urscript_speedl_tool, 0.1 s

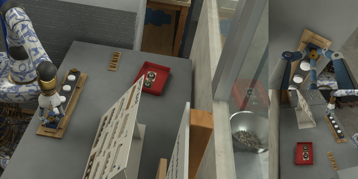R -254 1041 980, 1 100 0, -98 1 21, 24, tips 0 -20 146, 17 10 146, -17 10 146. Base. Camera 1110, 6 65 76, 100 -10 0

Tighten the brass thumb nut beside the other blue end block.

speedl(in_tool([-0.004, -0.002, -0.002, 0.00, 0.00, -0.23]), a=5)
rq_move(209)
set_thumb([0.000, -0.013, 0.001])
set_index([0.014, 0.002, 0.001])
set_middle([-0.014, 0.014, 0.003])
set_base([0.000, 0.000, 0.00])
